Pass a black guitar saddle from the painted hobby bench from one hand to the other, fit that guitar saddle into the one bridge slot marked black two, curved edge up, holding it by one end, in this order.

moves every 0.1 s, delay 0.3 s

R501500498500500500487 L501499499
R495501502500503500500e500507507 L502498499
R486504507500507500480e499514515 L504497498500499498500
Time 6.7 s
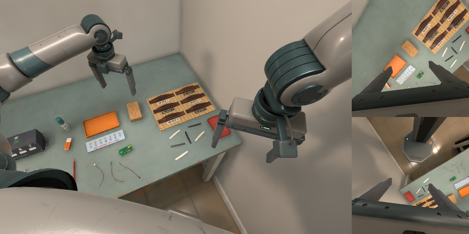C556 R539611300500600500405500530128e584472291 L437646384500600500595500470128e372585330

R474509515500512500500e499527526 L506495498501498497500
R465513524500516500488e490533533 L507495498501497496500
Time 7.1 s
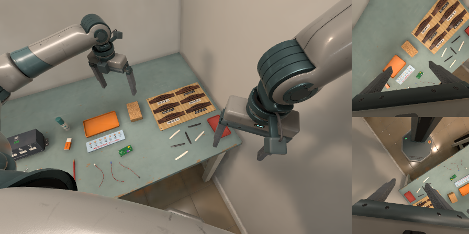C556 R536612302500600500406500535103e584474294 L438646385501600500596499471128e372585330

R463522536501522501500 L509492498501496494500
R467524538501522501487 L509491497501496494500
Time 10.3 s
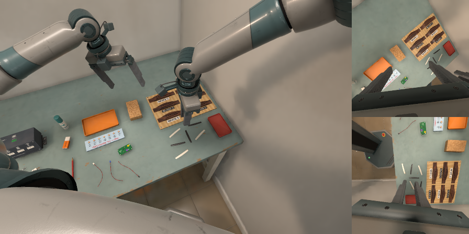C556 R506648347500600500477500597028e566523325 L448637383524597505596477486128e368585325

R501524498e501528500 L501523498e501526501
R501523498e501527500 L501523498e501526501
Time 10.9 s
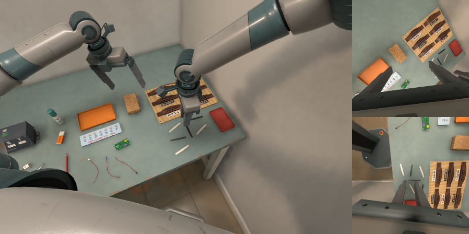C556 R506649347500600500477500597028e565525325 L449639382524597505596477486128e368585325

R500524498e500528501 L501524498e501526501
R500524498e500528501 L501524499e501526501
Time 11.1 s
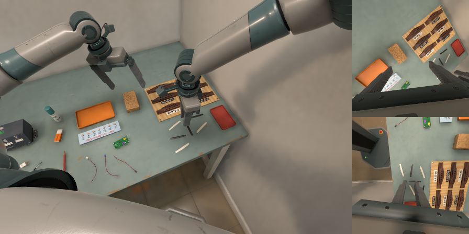C556 R506649347500600500477500597028e565525325 L449639383524597505596477486128e368585325

R501523499e501526500 L501522499e501526501
R501524499e500527500 L501523499e501527501
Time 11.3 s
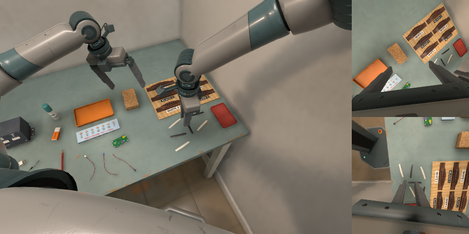C556 R506649347500600500477500597028e565524325 L449639382524597505596477486128e368585325

R501525499e500529500 L500525499e501528501
R500526499e500529501 L500526499e501528500
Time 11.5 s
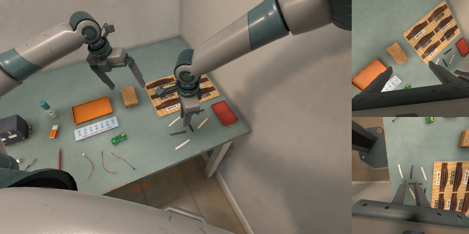C556 R506649347500600500477500597028e565525325 L449639382524597505596477486128e368585325

R500523499e501527500 L500523499e501526501
R501518499e501523499 L501517498e501524502
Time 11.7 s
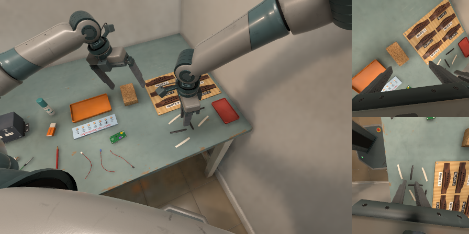C556 R506649347500600500477500597028e565524325 L449638383524597505596477486128e368585325

R501512498e502516499 L501511498e501518502
hold
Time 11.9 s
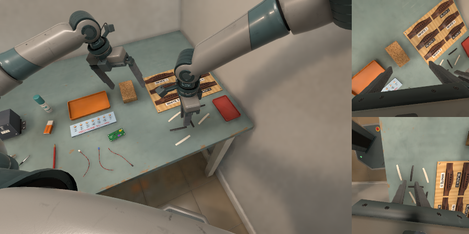C556 R506649347500600500477500597028e565524325 L449639383524597505596477486128e368585325

hold
hold
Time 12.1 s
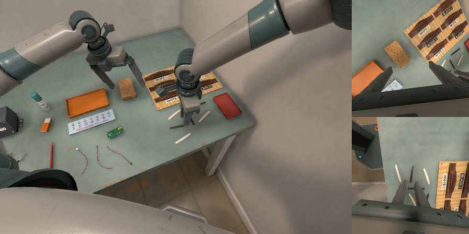C556 R506648347500600500477500597028e565524325 L449638382524597505596477486128e368585325

hold
hold
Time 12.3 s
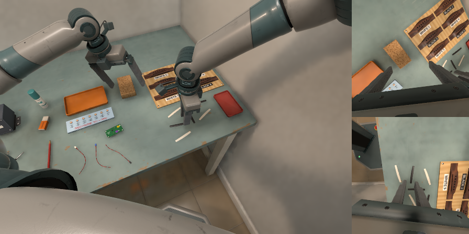C556 R506647347500600500477500597028e566523325 L449637382524597505596477486128e368584326

hold
R500506500500500500487e503515503
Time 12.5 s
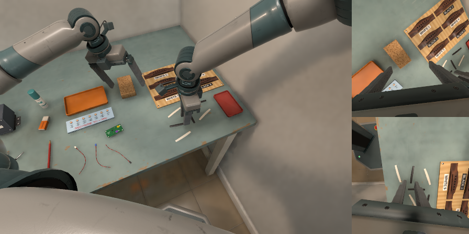C556 R506647347500600500477500597028e566523325 L449637382524597505596477486128e368585326

R499513501e507524504
R499519501e506530505
R500520500e506530504
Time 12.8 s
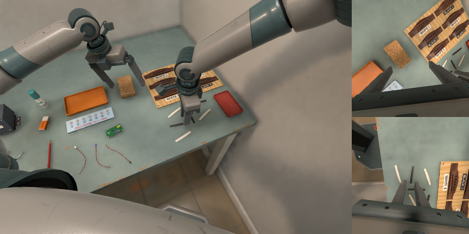C556 R506647347500600500477500597028e566523325 L449637382524597505596477486128e368585326

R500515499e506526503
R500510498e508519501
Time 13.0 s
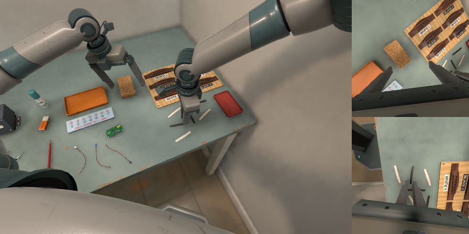C556 R506650348500600500477500597015e567527325 L449637382524597505596477486128e368585326

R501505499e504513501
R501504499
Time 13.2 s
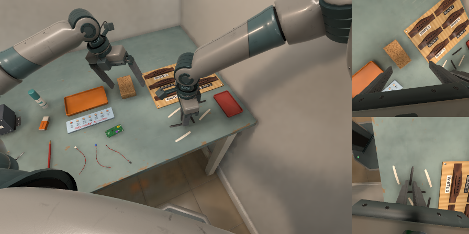C556 R506654348500600500477500597015e568532326 L449637382524597505596477486128e368585326

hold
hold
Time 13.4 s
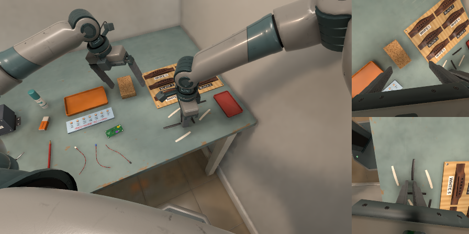C556 R506656348500600500477500597015e569536326 L449637382524597505596477486128e368585325

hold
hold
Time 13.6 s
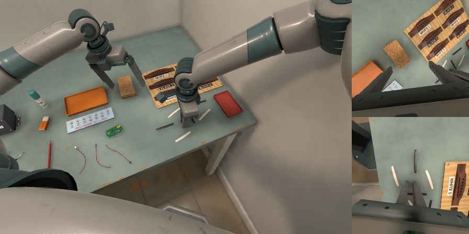C556 R506657348500600500477500597015e570537327 L449637382524597505596477486128e368585326

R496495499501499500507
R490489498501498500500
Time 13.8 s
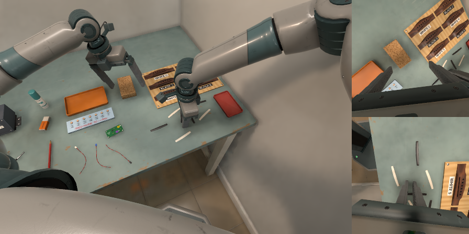C556 R506657348500600500477500597015e570537327 L449637383524597505596477486128e368585326

R478484497500494500500
R470483495500491500500
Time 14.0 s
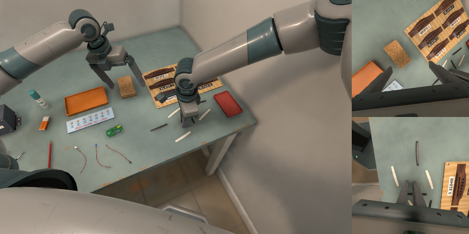C556 R506657348500600500477500597015e570537327 L449637383524597505596477486128e368585326

R463487494500488500500
R463492495500488500500
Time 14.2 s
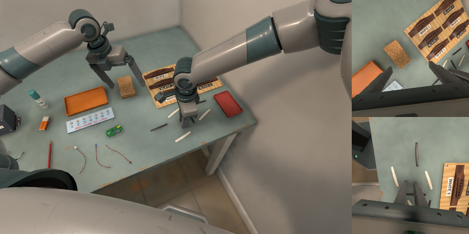C556 R504655348500600501476499597022e569536326 L449637383524597505596477486128e368585326

R469497495500490501500e482515502
R478499497500492501500e488519502
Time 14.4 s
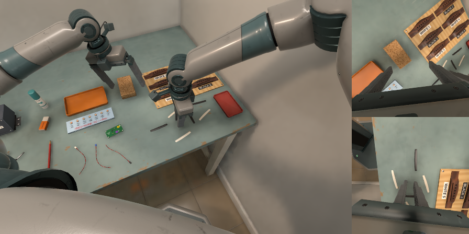C556 R499652347500600500471500596022e565535327 L449637382524597505596477486128e368585325

R489500498e496513501
Re497508501
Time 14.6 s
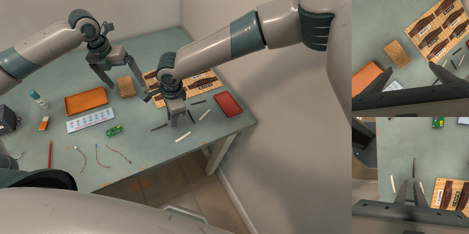C556 R492651347500600500463500593022e560536327 L449637382524597505596477486128e368585326

hold
hold
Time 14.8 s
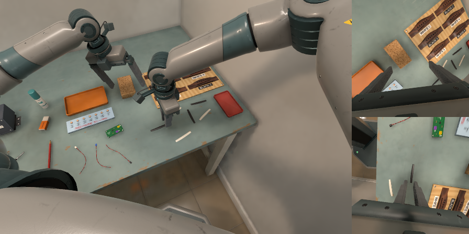C556 R487650346500600500458500591022e558538328 L449637382524597505596477486128e368585326

hold
R500504499501500500494
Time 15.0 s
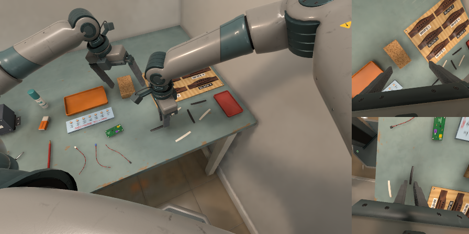C556 R486650346500600500457500590022e557539328 L449637382524597505596477486128e368585326

R500508498
R500511498
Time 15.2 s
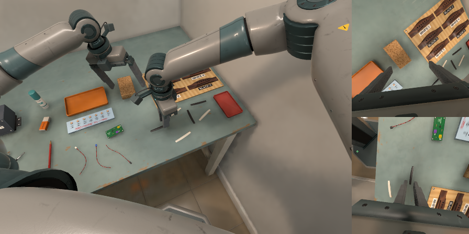C556 R486651346499600500457500590022e558540328 L449638382524597505596477486128e368585326

R501511498e499518501
R501510499e503522501
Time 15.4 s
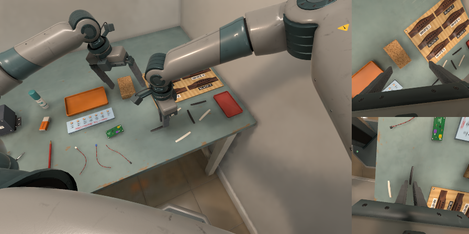C556 R486652346500600500457499590016e558541328 L449638382524597505596477486128e368585325

R501507499500500500500e504519501
R501505499e501513500
